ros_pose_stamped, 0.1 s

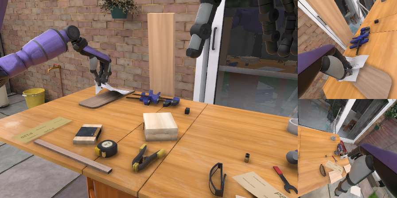R 662 33 436, 0 0 -100, 100 0 0, 168, tips 26 -19 216, 37 182 218, 7 183 219, -22 184 213, -49 181 180. L 473 1029 113, 2 3 -100, -98 -19 -3, 0, tips 26 -67 219, 38 -89 220, 7 -86 219, -22 -88 213, -48 -92 192. Camera 345 -361 483, 28 90 -33, 95 -30 1
right_pose: {position: {x: 0.6623, y: 0.0330, z: 0.4358}, orientation: {x: 0.707, y: 0.707, z: 0.000, w: 0.002}}
right_gripper: {position: 0.1680}
right_thumb: {thumb_x: 0.0262, thumb_y: -0.0185, thumb_z: 0.2162}
right_index: {index_x: 0.0369, index_y: 0.1824, index_z: 0.2183}
right_middle: {middle_x: 0.0070, middle_y: 0.1831, middle_z: 0.2193}
right_ring: {ring_x: -0.0219, ring_y: 0.1838, ring_z: 0.2128}
right_little: {little_x: -0.0491, little_y: 0.1808, little_z: 0.1800}
left_pose: {position: {x: 0.4725, y: 1.0287, z: 0.1125}, orientation: {x: -0.771, y: 0.637, z: -0.001, w: 0.017}}
left_gripper: {position: 0.0000}
left_thumb: {thumb_x: 0.0264, thumb_y: -0.0665, thumb_z: 0.2186}
left_index: {index_x: 0.0376, index_y: -0.0891, index_z: 0.2202}
left_middle: {middle_x: 0.0070, middle_y: -0.0864, middle_z: 0.2191}
left_ring: {ring_x: -0.0216, ring_y: -0.0884, ring_z: 0.2129}
left_little: {little_x: -0.0477, little_y: -0.0917, little_z: 0.1915}

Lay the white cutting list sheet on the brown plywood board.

right_pose: {position: {x: 0.6625, y: 0.0329, z: 0.4358}, orientation: {x: 0.707, y: 0.707, z: 0.002, w: 0.002}}
right_thumb: {thumb_x: 0.0261, thumb_y: -0.0185, thumb_z: 0.2162}
left_pose: {position: {x: 0.4530, y: 1.0169, z: 0.0847}, orientation: {x: -0.768, y: 0.640, z: 0.000, w: 0.003}}
left_thumb: {thumb_x: 0.0276, thumb_y: -0.0790, thumb_z: 0.2151}
left_index: {index_x: 0.0367, index_y: -0.0822, index_z: 0.2180}
left_middle: {middle_x: 0.0072, middle_y: -0.0846, middle_z: 0.2183}
left_ring: {ring_x: -0.0216, ring_y: -0.0890, ring_z: 0.2129}
